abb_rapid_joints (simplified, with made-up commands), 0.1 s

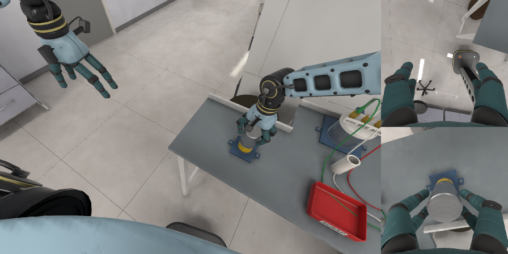R joints 120 7 -147 89 -46 48 165, 493 -92 119, -1 -1 -100, 46 89 -1, 55, tips 19 -36 131, 19 36 131, -19 36 131, -19 -35 131. L joints 7 115 3 114 -63 88 -67, 378 390 316, 0 0 -100, 0 -100 0, 112, tips 19 66 131, 19 -66 131, -19 -66 131, -19 66 131. Torso joints 786. Base. Camera 123 23 616, 55 17 -82, 29 -96 0
T_ROB_R: MoveAbsJ [120.3,6.9,-146.6,89.1,-45.8,47.6,165.2], v10, fine, tool0;
T_ROB_R: g_MoveTo 55.4;
T_ROB_R: Set_thumb [18.6,-35.6,130.9];
T_ROB_R: Set_index [18.6,36.1,131.1];
T_ROB_R: Set_middle [-18.6,36.0,131.1];
T_ROB_R: Set_ring [-18.6,-35.3,130.8];
T_ROB_L: MoveAbsJ [6.6,115.2,2.6,114.3,-63.3,88.1,-67.1], v10, fine, tool0;
T_ROB_L: g_MoveTo 111.7;
T_ROB_L: Set_thumb [18.6,66.1,131.0];
T_ROB_L: Set_index [18.6,-66.1,131.0];
T_ROB_L: Set_middle [-18.6,-66.1,131.0];
T_ROB_L: Set_ring [-18.6,66.1,131.0];
Set_torso [786.3];
Set_base [0.0,0.0,0.0];

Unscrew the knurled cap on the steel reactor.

T_ROB_R: MoveAbsJ [120.0,6.9,-146.7,89.0,-46.1,47.3,165.4], v30, fine, tool0;
T_ROB_R: g_MoveTo 56.0;
T_ROB_R: Set_thumb [18.6,-35.8,130.7];
T_ROB_R: Set_index [18.6,36.6,130.7];
T_ROB_R: Set_middle [-18.6,36.6,130.7];
T_ROB_R: Set_ring [-18.6,-36.6,130.7];
T_ROB_L: MoveAbsJ [6.6,115.2,2.6,114.2,-63.3,88.2,-67.1], v10, fine, tool0;
Set_base [0.0,-0.2,0.0];
